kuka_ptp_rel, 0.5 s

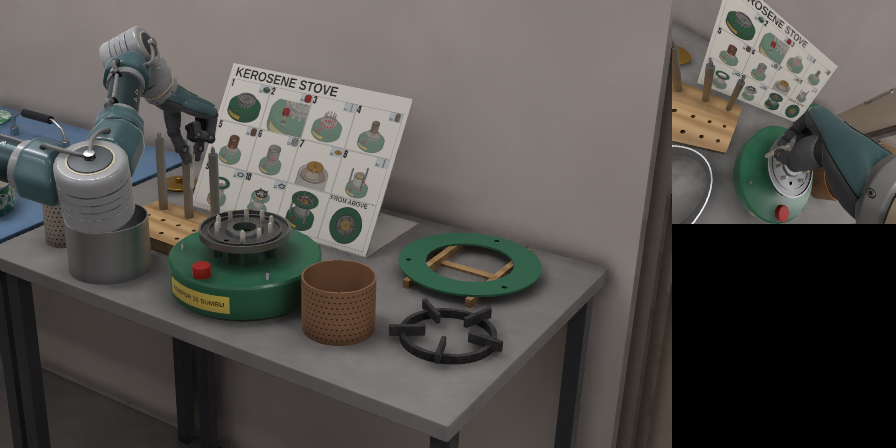R joints 46 78 -32 122 60 -84 51, 488 -333 220, 2 -1 -100, 97 -26 3, 0, tips 15 39 124, 16 57 126, 6 44 67, -10 42 59, -21 40 54. Torso joints 618. Base. Camera -745 -1508 840, 75 53 -40, 58 -81 1

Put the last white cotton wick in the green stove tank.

PTP_REL {A1 -4.31, A2 20.46, A3 -8.07, A4 -2.52, A5 7.47, A6 21.68, A7 -0.38}
